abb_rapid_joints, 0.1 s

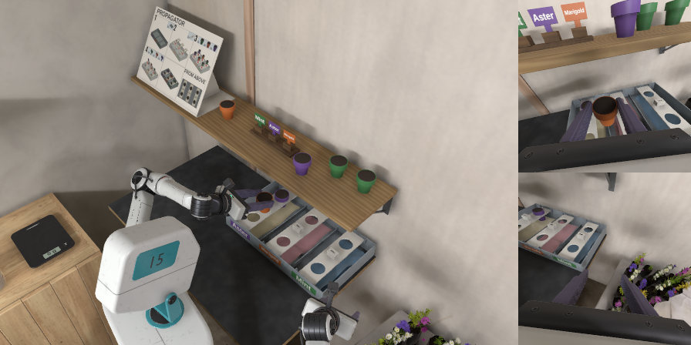R joints 140 70 -102 116 -78 73 28, 483 -251 1059, 65 28 -71, 38 -92 0, 77. L joints 123 49 -82 123 -117 88 74, 530 187 1111, 90 2 -43, 2 -100 0, 57. Torso joints 194. Base. Camera -77 -660 2153, 43 61 -66, 82 -57 -1
T_ROB_R: MoveAbsJ [140.4,69.6,-102.0,116.4,-78.4,73.0,28.1], vmax, fine, tool0;
T_ROB_R: g_MoveTo 76.7;
T_ROB_L: MoveAbsJ [123.0,49.2,-82.5,123.3,-116.8,88.4,73.9], vmax, fine, tool0;
T_ROB_L: g_MoveTo 56.7;
Set_torso [193.9];
Set_base [0.0,0.0,0.0];

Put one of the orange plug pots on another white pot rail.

T_ROB_L: MoveAbsJ [117.2,48.1,-85.5,122.8,-124.1,84.0,75.7], vmax, fine, tool0;
T_ROB_L: g_MoveTo 52.2;
Set_base [-0.1,0.0,0.0];
